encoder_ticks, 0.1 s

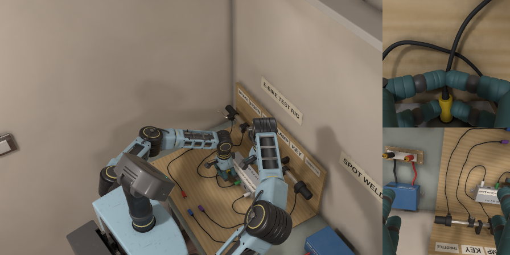R joints 137 14 -117 77 -43 91 143, 468 -45 1203, 0 0 -100, 0 100 0, 112, tips 19 -66 131, 19 66 131, -19 66 131, -19 -66 131. L joints 72 37 -91 64 82 -72 -73, 565 273 818, 0 0 -100, 19 98 0, 0, tips 19 6 108, 19 -6 108, -19 -12 108, -19 12 108. Torso joints 721. Base. Camera -204 -709 2398, 38 59 -71, 80 -60 -7
3610,2202,720,2927,1557,3078,3671,112,19,-66,131,19,66,131,-19,66,131,-19,-66,131,2866,2473,1007,2771,2983,1223,1214,0,19,6,108,19,-6,108,-19,-12,108,-19,12,108,721,0,0,2048

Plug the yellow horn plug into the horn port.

3610,2201,719,2926,1557,3078,3671,112,19,-66,131,19,66,131,-19,66,131,-19,-66,131,2870,2477,1009,2778,2983,1218,1216,21,19,20,109,19,-20,109,-19,-20,109,-19,20,109,721,0,0,2048
